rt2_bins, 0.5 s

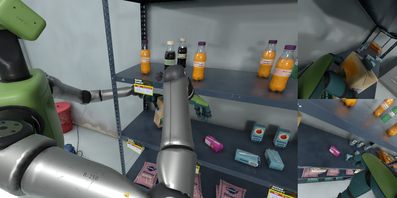R 579 -166 291, 0 0 -100, 99 17 0, 96, tips 15 -12 123, 21 106 124, 4 106 125, -13 107 122, -28 104 102. L 666 199 157, 7 -91 -41, -100 -8 0, 69, tips 14 -5 126, 22 -92 127, 5 -87 126, -10 -43 55, -22 -42 51. Camera 221 -589 634, 37 83 -43, 91 -41 -1

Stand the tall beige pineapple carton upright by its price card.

0 128 128 128 128 128 128 0 128 128 128 128 128 128 128 128 128 128 128 128 128 128 128 93 112 127 114 130 59 110 128 128 128 128 128 128 128 128 128 128 128 128 128 128 128
